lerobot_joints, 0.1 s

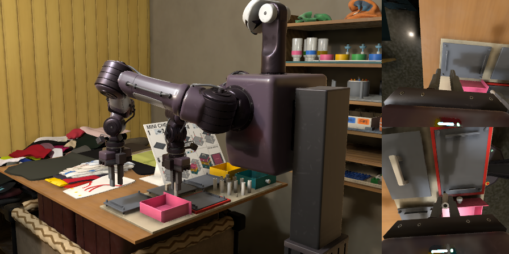R joints 98 6 -112 87 -69 9 81, 463 18 78, 0 0 -100, -100 0 0, 15. L joints 109 30 -126 81 -66 20 -40, 566 217 116, 0 0 -100, 0 -100 0, 22. Torso joints 784. Base. Camera -620 990 554, 71 -69 -17, -70 -72 0
{"right_j1.pos": 98.4, "right_j2.pos": 6.0, "right_j3.pos": -112.4, "right_j4.pos": 86.9, "right_j5.pos": -69.0, "right_j6.pos": 9.5, "right_j7.pos": 81.0, "right_grip.pos": 14, "left_j1.pos": 108.9, "left_j2.pos": 29.9, "left_j3.pos": -126.4, "left_j4.pos": 81.0, "left_j5.pos": -65.8, "left_j6.pos": 19.8, "left_j7.pos": -40.1, "left_grip.pos": 20, "t1.pos": 784.1, "forward.pos": 0.0, "left.pos": 0.0, "turn_left.pos": 0.0}

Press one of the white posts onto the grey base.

{"right_j1.pos": 98.5, "right_j2.pos": 6.3, "right_j3.pos": -112.4, "right_j4.pos": 87.2, "right_j5.pos": -69.0, "right_j6.pos": 9.4, "right_j7.pos": 81.0, "right_grip.pos": 0, "left_j1.pos": 108.9, "left_j2.pos": 29.9, "left_j3.pos": -126.4, "left_j4.pos": 81.0, "left_j5.pos": -65.8, "left_j6.pos": 19.8, "left_j7.pos": -40.1, "left_grip.pos": 20, "t1.pos": 784.1, "forward.pos": 0.0, "left.pos": 0.0, "turn_left.pos": 0.0}
